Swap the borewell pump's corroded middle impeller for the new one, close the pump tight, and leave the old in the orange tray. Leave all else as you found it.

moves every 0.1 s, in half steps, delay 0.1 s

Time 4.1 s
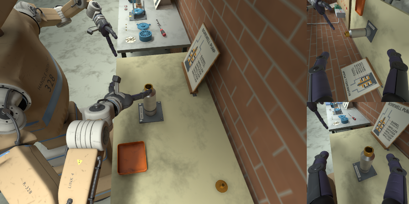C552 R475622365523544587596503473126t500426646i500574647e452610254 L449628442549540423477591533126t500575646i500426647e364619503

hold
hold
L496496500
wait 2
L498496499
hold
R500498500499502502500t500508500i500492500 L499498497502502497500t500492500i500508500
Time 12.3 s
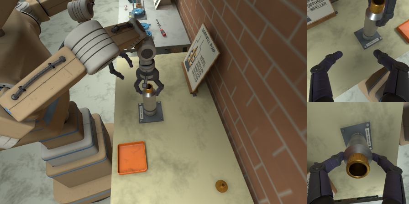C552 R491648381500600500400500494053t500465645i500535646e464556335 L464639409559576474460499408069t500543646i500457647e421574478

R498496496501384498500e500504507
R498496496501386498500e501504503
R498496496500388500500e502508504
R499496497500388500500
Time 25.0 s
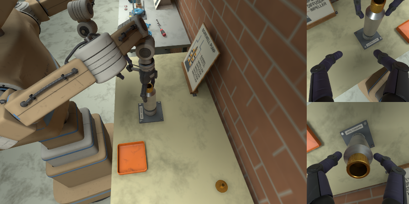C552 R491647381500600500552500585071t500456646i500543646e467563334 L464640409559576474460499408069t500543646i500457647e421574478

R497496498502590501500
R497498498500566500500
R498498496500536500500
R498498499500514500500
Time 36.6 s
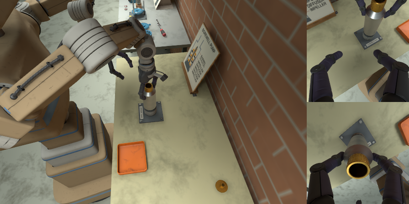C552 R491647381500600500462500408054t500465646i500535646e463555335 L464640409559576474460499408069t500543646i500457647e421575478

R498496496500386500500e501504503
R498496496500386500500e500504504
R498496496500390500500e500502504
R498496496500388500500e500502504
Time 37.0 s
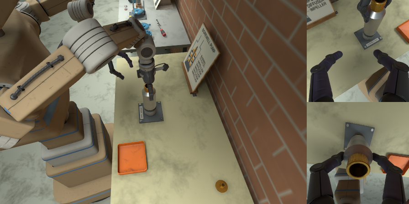C552 R491647381500600500541500409054t500465646i500535646e463555335 L464639409559576474460499408069t500543646i500457647e421574478

R499496497500388500500
R499496497500390500500
R499492497501402498500
R498486499501420498500
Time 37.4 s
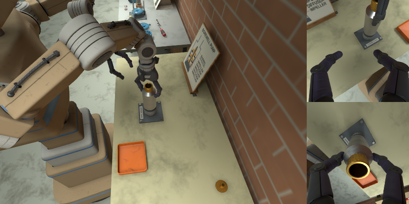C552 R491647381500600500593500464054t500465646i500536646e462553336 L464639409559576474460499408069t500543646i500457647e421574478

R498484499500448500500
R498486499500476500500
hold
hold
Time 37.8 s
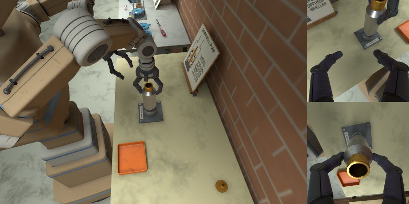C552 R491646381500600500599500487054t500465646i500536646e460551336 L464639409559576474460499408069t500543646i500457647e421574478

R498474499
R498454499
R497430498
R497420498
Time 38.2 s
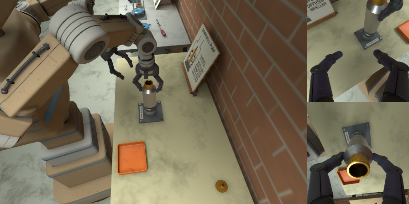C552 R491639381500600500599500487054t500465646i500536646e458547335 L464639409559576474460499408069t500543646i500457647e421574478

R497416498
R498420499
R498432499
R497448498
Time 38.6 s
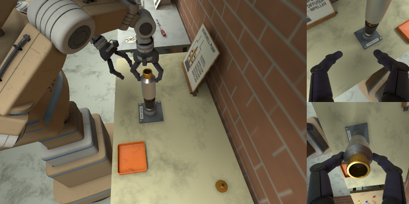C552 R491623381500600500599500487054t500465646i500536646e452540335 L464639409559576474460499408069t500543646i500457647e421574478

R497470498
hold
hold
R506494483
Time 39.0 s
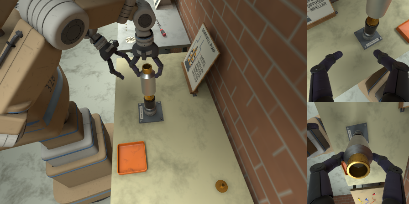C552 R491620381500600500599500487054t500465646i500536646e451539335 L464639409559577474460499408069t500543646i500457647e421574478

R513492463
R525494440500506500500
R534502422501512498500 L500498496
R536524414500516500500e536514445 L508502486
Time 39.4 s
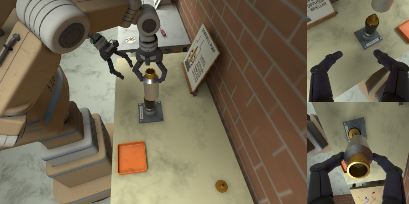C552 R496621370500600500599500483054t500465646i500536646e454537327 L464640409559576474460499408069t500543646i500457647e421575478

R534546418500516500500e543528449 L517508473500502500500
R532568426500518500500e545538457 L532516456499504497500
R527576437498520499500e540540466 L544522440
R523580444500520500500e543550468 L552528431499504497500
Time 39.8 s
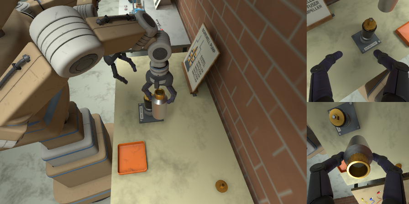C552 R503633356500600500596500472054t500465646i500536646e461542318 L470642402559576473458499409069t500543646i500457647e424577474

R522580445500518500500e544560466 L557530427498504496500
R521580447500518500500e543570465 L556534431498504496500
R518572455499518497500 L549534443498504496500
R511560471499516497500 L541536460
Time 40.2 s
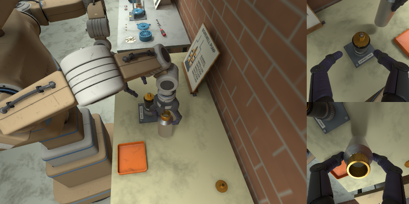C552 R509654343500600500590500457054t500465646i500536646e471557309 L483651386559575470456499410069t500543646i500457647e431586459

R502544489500514500500 L532532475499502497500
R497528498e513536501 L526530485
R497516501e511530502 L521524489
R497504501 L511512493
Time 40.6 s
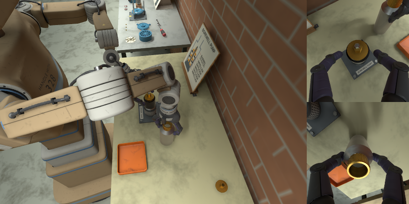C552 R509663342499600500588501452054t500465646i500536646e474564307 L490658381559575470455500411069t500543646i500457647e432591454

hold
hold
L496498502
R497500501t500529491i500459485 Lt500494500i500506500
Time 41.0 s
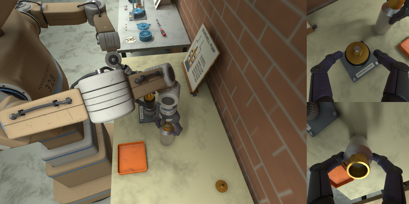C552 R509663342500600500588500452054t500465646i500536646e474564307 L490658381559574470455500411069t500543646i500457647e432592454

R497502501t500510498i500485497 L496500502t500488500i500512500
Rt500499500i500501500 L496500502t500488500i500512500
Rt500497500i500503500 Lt500488500i500512500
R497498501t500495500i500505500 Lt500497499i500505499
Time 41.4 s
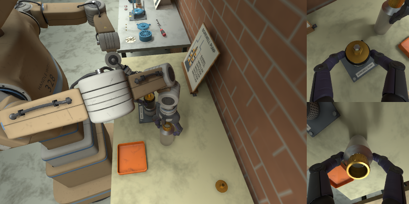C552 R509663342500600500588500452059t500463646i500538646e474564308 L490659381559574470455500411050t500533646i500466647e432592454

R496484500500504500500t500489500i500511500 Lt500485496i500524493
R496464500501506498500t500489500i500509500 Lt500472490i500542482
R496440500502510497500t500493500i500506500 Lt500465486i500549476
R496422502506512494500t500499500
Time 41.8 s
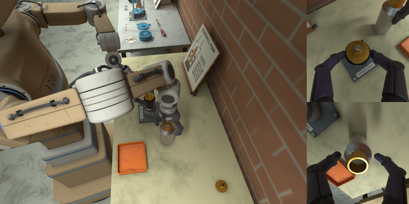C552 R509656342501600501585500448078t500452646i500547646e473560305 L490659381559574470455500411047t500532646i500469646e432592454

R495426504512512488500 Lt500464485i500549475
R492438505519514481500 L497494501
R490452505524514477500 L497482501
R491460506526512476500 L497468501
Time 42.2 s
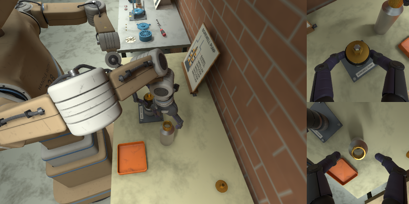C552 R509644343514598513580497440078t500453646i500547646e469553292 L490658381559574469455499411046t500531645i500468646e432592454

R493464507528512477500 L499456502
R493466507530514478500 L497448501
R490468508530512478500 L497444501
R490470508530512478500e484532434 L496446502
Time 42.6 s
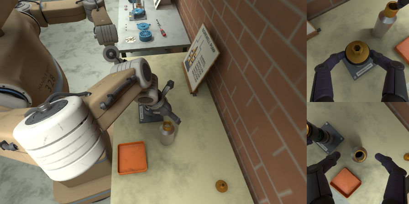C552 R508638345529591528574497433078t500453646i500547646e466554280 L490650381560574470455500411046t500531645i500468646e433587454

R493472507526510481500e488536443 L498452503
R494476506522506483500 L499460502
R495484504 L497474501
hold
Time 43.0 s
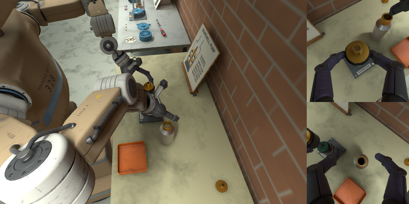C552 R508632346543580541570500428078t500453646i500547646e462560267 L490641381559574470455500411046t500531645i500468646e432581454

R498496503501500498500
hold
R496496500500500500500
hold
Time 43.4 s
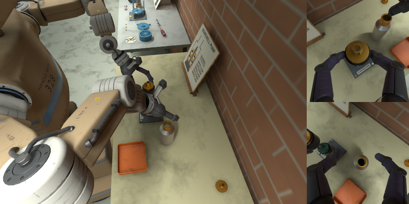C552 R508632346543580542569500428078t500453646i500547646e462560267 L490641381559574470455500411046t500531645i500468646e432580454

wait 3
R498498503
R499498506 L498496503
hold
hold
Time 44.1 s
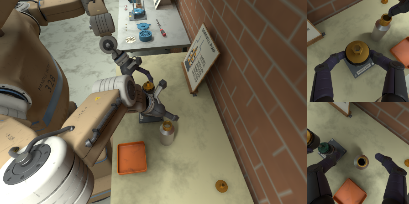C552 R508632347543580542570500428078t500453646i500547646e462560268 L490641382559574470455500411046t500531645i500468646e432580454

hold
Rt500506500i500494500 L495496509
R496498502t500512500i500488500 L490496520500498500500
R488502512500496500500t500512500i500488500 L486498534500496500500
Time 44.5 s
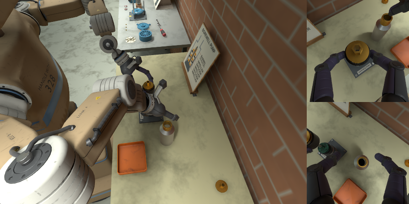C552 R508632347543580542569500428068t500458646i500542646e462560268 L489641384560574470455500411046t500531645i500468646e432580456

R478508524500490500500t500512500i500488500 L483498543500494500500
R465518542500482500500t500511500i500488500 L477498556500494500500
R454528556500476500500t500504499i500494499 L473496566500494500500
R444534569501472498500t500515496i500477494 L472496572500492500500
